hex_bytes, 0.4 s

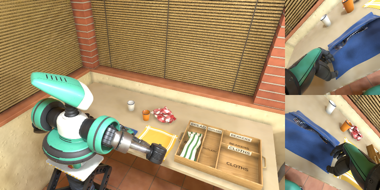R -135 1084 1078, 0 100 1, 44 -1 90, 37, tips 15 21 124, 21 73 125, 4 73 126, -12 73 122, -28 75 109. L -352 1085 1183, 1 100 1, -43 1 -90, 36, tips 15 -21 124, 21 -72 125, 4 -73 125, -12 -73 121, -27 -75 109. Base. Camera 1915, -1 54 84, 100 1 0

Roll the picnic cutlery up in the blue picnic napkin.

80B7FA80D8008008009C780080080080080080080080080080080080080080080080B8078078008008009F1800800800800800800800800800800800800800800800800800800
